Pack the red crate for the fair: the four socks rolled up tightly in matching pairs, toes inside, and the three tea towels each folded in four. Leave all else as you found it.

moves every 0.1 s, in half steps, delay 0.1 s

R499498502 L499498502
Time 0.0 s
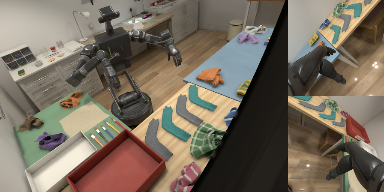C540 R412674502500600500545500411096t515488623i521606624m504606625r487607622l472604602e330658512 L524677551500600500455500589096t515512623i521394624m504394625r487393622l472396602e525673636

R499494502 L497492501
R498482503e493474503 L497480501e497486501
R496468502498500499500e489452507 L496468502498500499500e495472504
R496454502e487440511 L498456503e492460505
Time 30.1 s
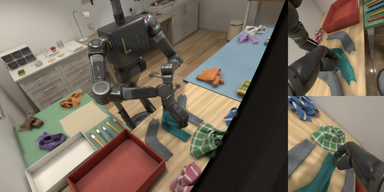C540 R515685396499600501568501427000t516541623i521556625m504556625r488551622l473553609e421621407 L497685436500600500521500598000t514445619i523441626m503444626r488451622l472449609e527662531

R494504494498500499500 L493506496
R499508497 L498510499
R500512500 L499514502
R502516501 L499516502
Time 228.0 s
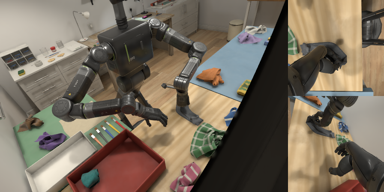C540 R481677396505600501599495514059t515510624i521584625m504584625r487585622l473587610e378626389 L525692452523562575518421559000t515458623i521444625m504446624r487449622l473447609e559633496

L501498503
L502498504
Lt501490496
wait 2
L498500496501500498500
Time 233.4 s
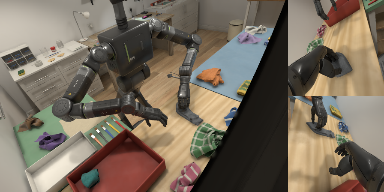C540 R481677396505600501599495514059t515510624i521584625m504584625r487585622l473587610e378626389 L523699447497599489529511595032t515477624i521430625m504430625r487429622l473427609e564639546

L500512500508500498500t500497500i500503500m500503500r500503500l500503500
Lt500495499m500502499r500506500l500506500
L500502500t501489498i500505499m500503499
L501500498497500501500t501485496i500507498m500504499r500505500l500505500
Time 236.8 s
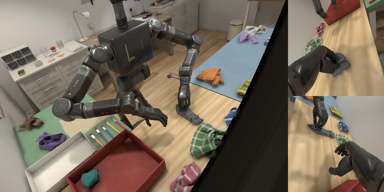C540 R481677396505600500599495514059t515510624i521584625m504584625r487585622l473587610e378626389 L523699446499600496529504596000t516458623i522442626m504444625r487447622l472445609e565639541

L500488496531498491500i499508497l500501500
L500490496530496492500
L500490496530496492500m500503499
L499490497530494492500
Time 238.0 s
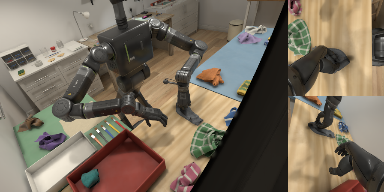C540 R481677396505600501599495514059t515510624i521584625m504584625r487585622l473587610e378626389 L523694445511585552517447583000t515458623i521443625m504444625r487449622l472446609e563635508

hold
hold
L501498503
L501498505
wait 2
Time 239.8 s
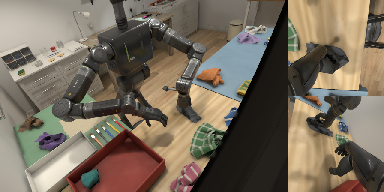C540 R481677396505600501599495514059t515510624i521584625m504584625r487585622l473587610e378626389 L525691450516557581511418556000t515458623i521443625m504445625r487449622l472446609e557632492

L501500505514500497500
L501498505
hold
hold
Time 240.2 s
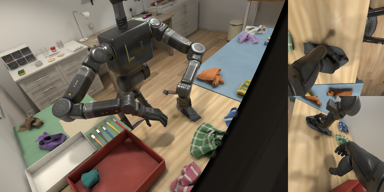C540 R481677395505600501599495514059t515510624i521584625m504584625r487585622l473587610e378626389 L525691451517547587508412546000t515458623i521443625m504445625r487449622l472446609e555630488

hold
L501502498500496500500
L503506495500490500500
L503510490500482500500
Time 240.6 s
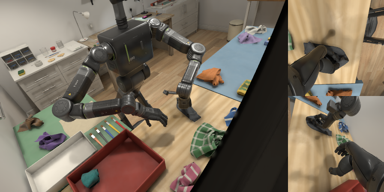C540 R481677396505600501599495514059t515510624i521584625m504584625r487585622l473587610e378626389 L526691451515547587507412546000t515458623i521443625m504445625r487449622l472446609e555630488

L507512488500478500500
L509512485498478499500e498500496
L512510484497478501500e498498496
L511508481497476501500
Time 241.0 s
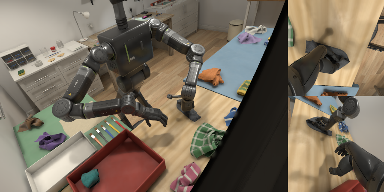C540 R481677396505600501599495514059t515510624i521584625m504584625r487585622l473587610e378626389 L527694447502547588500412547000t515458623i521443625m504445625r487449622l472446609e554631487

L513506482496476500500
L513508482496478500500
L513506482496480500500
L510506483497482498500
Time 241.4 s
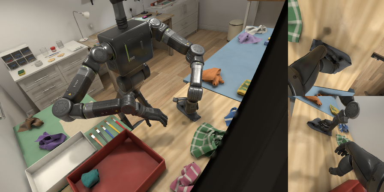C540 R481677396505600501599495514059t515510624i521584625m504584625r487585622l473587610e378626389 L529696443487549586492413548000t515458623i521443625m504445625r487449622l472446609e553632487

L509504485497484498500
L507504488496488500500
L506502494497490501500
L505500499
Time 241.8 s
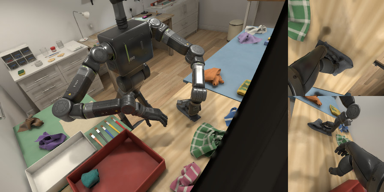C540 R481677396505600501599495514059t515510624i521584625m504584625r487585622l473587610e378626389 L530697439478551583487414549000t515458623i521443625m504445625r487449622l472446609e552632486

L502498501
hold
hold
L496494500498498499500
L493490496498494499500
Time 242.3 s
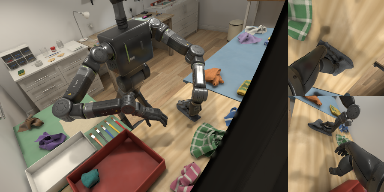C540 R481677396505600501599495514059t515510624i521584625m504584625r487585622l473587610e378626389 L530697439476551583486414549000t515458623i521443625m504445625r487449622l472446609e552632486

L491492495498492499500
L490498494500492500500
L490504494498492499500
L492506493497492498500
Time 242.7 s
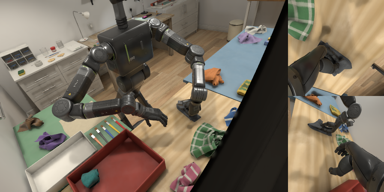C540 R481677396505600501599495514059t515510624i521584625m504584625r487585622l473587610e378626389 L529696437473552581483414549000t515458623i521443625m504445625r487449622l472446609e551632485

L496504495492496498500t501495498i500504498m500500499r500497500l500497500
L499502497490498497500t501505500i500498499m500495500r500492500l499493500
L502500501492500498500t500511501i500494500m500492500r501493499l500491500
L501498503494500499500t500513502i500493501m500492501r500492499l500493500
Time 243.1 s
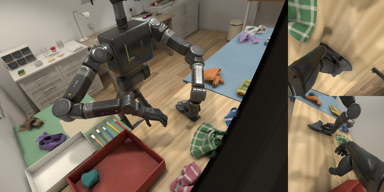C540 R481677396505600501599495514059t515510624i521584625m504584625r487585622l473587610e378626389 L527698435471556578479417552001t515459623i521442625m504443625r487446622l472444609e552633486

L499496502484500495500i500495501m500495501r500493500l500493500
L499496502471500490500t500504501l501496500
L501496503464500486500
L501496503463500487500m500499500e532496547
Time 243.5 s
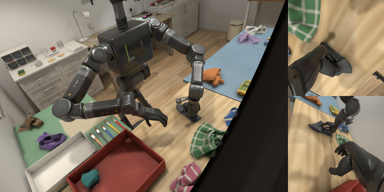C540 R481677395505600501599495514059t515510624i521584625m504584625r487585622l473587610e378626389 L528698435474566570476425562020t515471625i521436626m504436625r488437621l472435609e555633491

L500496500463500487500
L500496500464500486500t500501500i500498500m500498500r500498500l500497500
L499496502466500487500
L500496504468500488500t500502500i500498500r500498500
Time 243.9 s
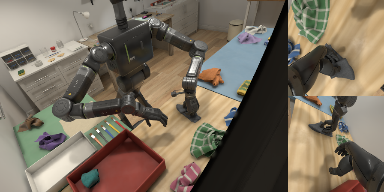C540 R481677396505600501599495514059t515510624i521584625m504584625r487585622l473587610e378626389 L528698434482585550469447579020t515471625i521436626m504435625r488436622l473434609e561633501

L500498504468500488500t500503500i500497500m500498500r500497500l500497500
L500498504467500489500t500502500i500498500r500498500l500499500
L500498504468500490500t500504500i500496500m500496500r500496500l500496500
L499500506471500490500
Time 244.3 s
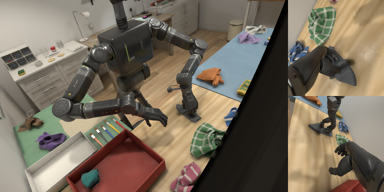C540 R481677396505600501599495514059t515510624i521584625m504584625r487585622l473587610e378626389 L528698433490596528466471589026t515474625i521432626m504433625r487432622l473430609e564635511

L498500503481500493500
hold
L502498501
hold
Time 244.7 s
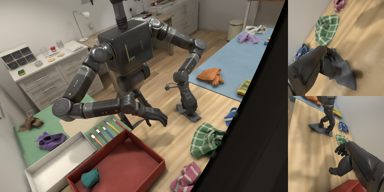C540 R481677396505600501599495514059t515510624i521584625m504584625r487585622l473587610e378626389 L528698433495599514465485592032t515476625i521430626m504430625r487430622l473427609e564637516

hold
hold
L501490503495498497500t500499500i500501500m500501500r500501500l500501500
L501482505489496496500
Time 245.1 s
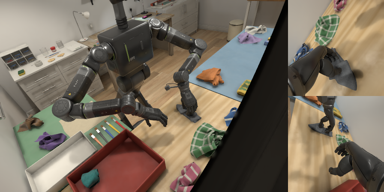C540 R481677396505600501599495514059t515510624i521584625m504584625r487585622l473587610e378626389 L528698433495599514464485592032t515477625i521430626m504430625r487429622l473427609e564637516

L500480512484496492500e505498522
L501482517479494492500i500501500
L496490526477496491500
L490498536476500490500
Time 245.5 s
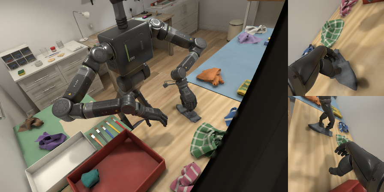C540 R481677396505600501599495514059t515510624i521584625m504584625r487585622l473587610e378626389 L529694435500600501460500592030t515476625i521431626m504431625r487430622l473428609e565637521

L486504538476500490500
L488506535476500490500
L493512524482500491500
L496520514487500494500
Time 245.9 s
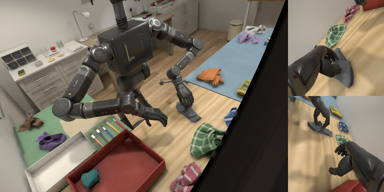C540 R481677396505600501599495514059t515510624i521584625m504584625r487585622l473587610e378626389 L526695441507598483461518590030t515476625i521431626m504431625r487430622l473428609e564641532

L498522508490500497500
L500518504494500499500t500498500i500502500m500503500r500502500l500503500
L499512502t501494499i500503499m500502499r500507500l500507500
L503508499498500499500t502490498i500506499m500503499
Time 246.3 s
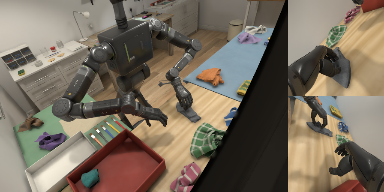C540 R481677396505600501599495514059t515510624i521584625m504584625r487585622l473587610e378626389 L526699443510597477462525589026t514473624i521432626m504432625r487431622l473430609e561644536

Lt502486497i500508498m500504499l500505500
L504506498r500502500
Li500505499r500502500l500502500
Lt500496499i500504500m500503500r500503500l500503500
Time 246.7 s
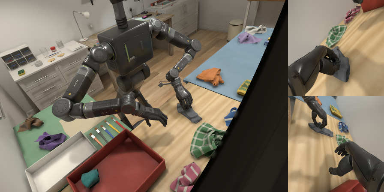C540 R481677396505600501599495514059t515510624i521584625m504584625r487585622l473587610e378626389 L526699442510597477462525589007t516460621i521439624m504436624r487437622l472436609e561645537

L501502498498500499500r500503500
L503502499497500498500t500497499i499504499m500503499r500503500l500503500
L503502499485500493500t500496499i499504499m500503499r500503500l500503500e494508513
L502502501474500489500
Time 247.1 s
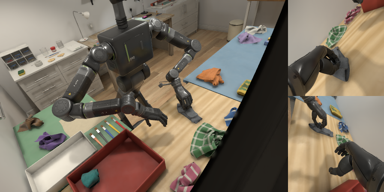C540 R481677396505600501599495514059t515510624i521584625m504584625r487585622l473587610e378626389 L526700442511596474462528588003t516458621i521441624m504438624r487441622l472439609e561645537

L501500503479500492500i500504499
Lt500496499m500502500r500501500l500501500
L502500501i500505499r500501500
Ll500501500
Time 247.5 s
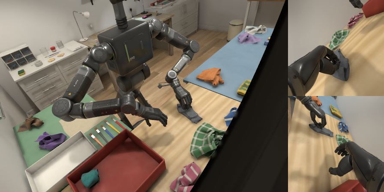C540 R481677396505600500599495514059t515510624i521584625m504584625r487585622l473587610e378626389 L526700442516592464464540585002t516458621i521441625m504440624r487443622l472441609e559647540

Lt500495499m501502500r500501500
Li500506498r500502500l500501500
Lm500503499l500501500
Lt500494498i500507498m500503499r500502500l500502500
hold
L503496499505500503500
L501494498511500504500
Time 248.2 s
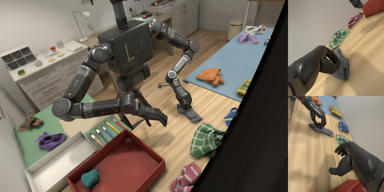C540 R481677396505600501599495514059t515510624i521584625m504584625r487585622l473587610e378626389 L526700442516592464464539585001t516457622i521442625m504442624r487445622l472443609e559647541

L502488497519500507500t500493498r500501500
L502486497524500510500
L504484498529500513500l500501500e523470462
L502484497531500514500m500503499e522468455
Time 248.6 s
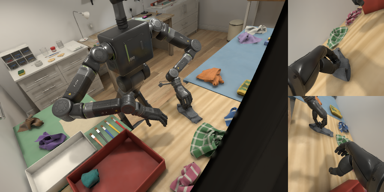C540 R481677396505600501599495514059t515510624i521584625m504584625r487585622l473587610e378626389 L526698441511596476462527589000t516457622i521442625m504442624r487446622l472444609e561645536

L502484497533500515500i499508498r500501500
L502486497534498513500
L502486497534498513500t501492497
L502486497533498515500m500503500l500501500
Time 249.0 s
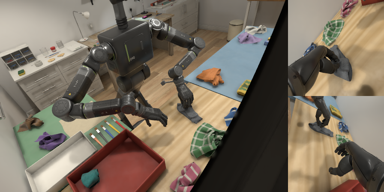C540 R481677396505600501599495514059t515510624i521584625m504584625r487585622l473587610e378626389 L527695442501600499460501592000t516458623i521443625m504443624r487447622l472445609e565638527

L502488497533496515500t501491496r500501500
L502492497531496514500i500508497
L502494497531498514500t501490496m500503499
L502498497533498515500l500501500e498482457
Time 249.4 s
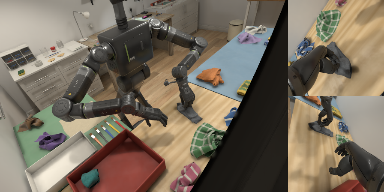C540 R481677396505600501599495514059t515510624i521584625m504584625r487585622l473587610e378626389 L527693441490597523459475588000t516459623i521443625m504444625r487448622l472446609e566635518

L502500497533498515500
L503500495531498514500
L504500493530496516500
L506500494530496516500
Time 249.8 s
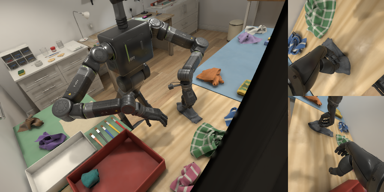C540 R481677396505600501599495514059t515510624i521584625m504584625r487585622l473587610e378626389 L527693441479587545462451578000t516459623i521444625m504444625r487448622l472447609e565632509

L506500494528498515500
L506500494525498513500
L505502496520498510500
L503500499515500507500
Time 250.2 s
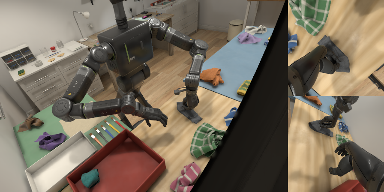C540 R481677396505600501599495514059t515510624i521584625m504584625r487585622l473587610e378626389 L527693440469572561467431565000t516459623i521444625m504444625r487448622l472447609e562632500

L502500501508500502500
hold
L501498503500500500500
hold
